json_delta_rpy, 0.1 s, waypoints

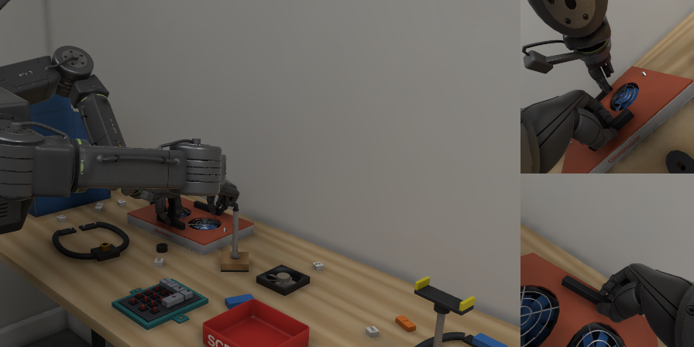R 635 74 42, 3 30 -95, 98 20 9, 7, tips 13 28 104, 20 48 105, 5 48 105, -9 35 47, -18 35 43. L 507 74 42, 23 3 -97, -96 -15 -23, 6, tips 12 -30 104, 17 -48 105, 3 -48 106, -11 -48 102, -23 -44 92. Base. Camera -202 -1167 629, 59 75 -31, 79 -61 3

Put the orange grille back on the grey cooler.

{"right": {"position": {"x": -0.2, "y": -0.2, "z": -1.4}, "rotation": {"roll": 0.4, "pitch": -0.1, "yaw": 0.0}, "grip": 0.00, "thumb": {"thumb_x": 2.2, "thumb_y": 19.6, "thumb_z": -7.8}, "index": {"index_x": -2.0, "index_y": -9.6, "index_z": -3.7}, "middle": {"middle_x": -0.1, "middle_y": -7.5, "middle_z": -3.4}, "ring": {"ring_x": 0.8, "ring_y": -0.7, "ring_z": 0.6}, "little": {"little_x": 0.6, "little_y": -0.9, "little_z": 0.9}}, "left": {"position": {"x": -0.1, "y": -0.3, "z": 0.6}, "rotation": {"roll": 0.4, "pitch": -0.4, "yaw": 0.0}, "grip": 0.00, "thumb": {"thumb_x": 1.0, "thumb_y": -26.0, "thumb_z": -12.0}, "index": {"index_x": -1.0, "index_y": 15.0, "index_z": -6.0}, "middle": {"middle_x": 1.0, "middle_y": 10.0, "middle_z": -5.0}, "ring": {"ring_x": 0.9, "ring_y": 4.9, "ring_z": -1.9}, "little": {"little_x": 0.2, "little_y": -0.9, "little_z": 0.0}}, "base": {"forward": -0.3, "left": 0.0, "turn_left": 0.0}}
